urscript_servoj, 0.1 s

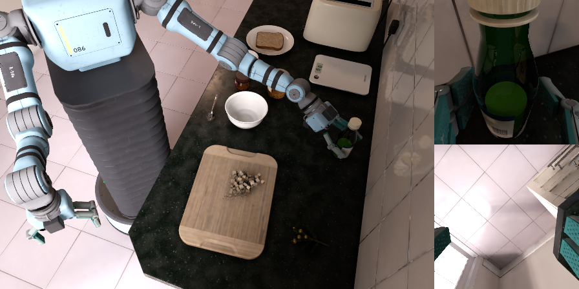R joints 70 0 46 0 -115 0, 553 -212 116, 0 0 -100, 0 100 0, 120. L joints 44 39 35 43 -24 -19, 606 609 58, 82 35 -45, 39 -92 0, 74. Torso joints 388. Camera 993 -16 915, -53 25 -81, 42 91 0
servoj([1.2143, 0.0003, 0.7966, -0.0001, -2.0113, 0.0000]) # right
rq_move(0) # right
servoj([0.7753, 0.6728, 0.6022, 0.7586, -0.4203, -0.3344]) # left
rq_move(98) # left
set_torso([0.388])

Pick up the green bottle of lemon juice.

servoj([1.2153, 0.0005, 0.7944, 0.0002, -2.0105, 0.0000]) # right
servoj([0.7793, 0.6724, 0.5985, 0.7585, -0.4211, -0.3369]) # left
rq_move(166) # left
